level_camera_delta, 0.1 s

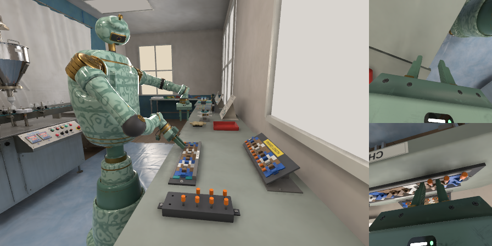R -15 335 934, 69 71 -9, 13 0 99, 26. L -6 245 1266, 0 100 1, -100 0 -7, 42. Base. Camera 365, 0 21 98, 100 2 0

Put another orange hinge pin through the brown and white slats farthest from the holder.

R495475494497499501500 L500500500 B500500500
